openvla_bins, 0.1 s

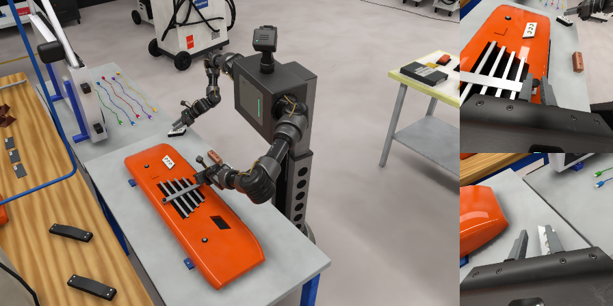R -321 -153 2244, -80 55 24, -19 -62 76, 36. L -142 102 1789, -43 5 90, 83 -38 41, 16. Base. Camera 1344, -4 -77 -63

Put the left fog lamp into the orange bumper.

130 125 132 128 129 129 83 128 128 128 128 128 128 0 128 128 128
